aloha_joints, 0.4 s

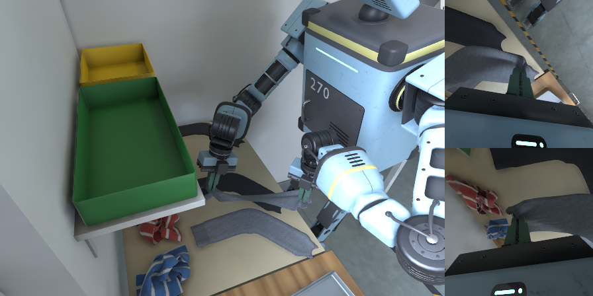R joints 52 3 -49 90 26 -96 -37, 491 20 910, 29 17 -94, -96 1 -29, 3. L joints 74 45 -92 141 62 -92 131, 239 157 913, -1 1 -100, -57 82 1, 3. Torso joints 502. Base. Camera 669 553 1553, -29 -71 -65, -93 36 1
[1.298, 0.777, -1.607, 2.455, 1.086, -1.605, 2.288, 0.03, 0.911, 0.049, -0.858, 1.572, 0.455, -1.670, -0.652, 0.03, 0.502, 0.000, 0.000, 0.000]

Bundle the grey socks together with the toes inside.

[1.259, 0.886, -1.626, 2.395, 1.033, -1.508, 2.154, 0.00, 0.931, -0.028, -0.856, 1.377, 0.472, -1.551, -0.692, 0.00, 0.502, 0.000, 0.000, 0.000]
